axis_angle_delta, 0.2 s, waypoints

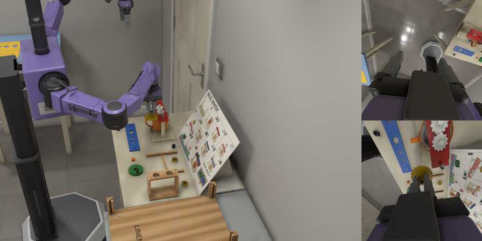R 480 -210 188, 0 -1 -100, 99 -15 0, 15. L 500 309 434, 0 0 -100, 0 -100 0, 94. Base. Camera 35 -1701 1227, 30 76 -57, 93 -35 3

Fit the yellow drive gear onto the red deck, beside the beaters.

right position: 3.3 6.1 2.2; rotation: 0.05 -0.04 -1.00 11.5; gripper: 0.0
left position: 0.0 0.0 -0.1; rotation: -0.71 0.64 -0.30 0.1
base: 0.0 0.0 0.0
